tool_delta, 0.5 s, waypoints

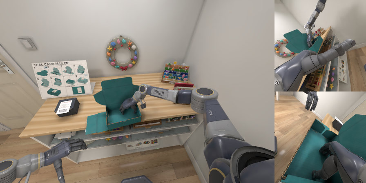R -62 593 426, -2 100 0, -99 -2 -11, 68, tips 16 5 124, 21 87 126, 4 88 126, -13 88 121, -27 90 109. L -320 590 159, 31 92 24, -73 39 -57, 57, tips 123 -19 41, 22 -94 125, 9 -88 127, -13 -91 122, -31 -87 110. Base. Camera 1430, 0 67 75, 100 0 0

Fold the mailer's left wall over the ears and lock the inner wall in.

R501498510498500499484t498505501i500500500m500500500r500500500l500500501 L498498501500500500499t500499501i500497499m501499500r500497500l499497499 B500500500
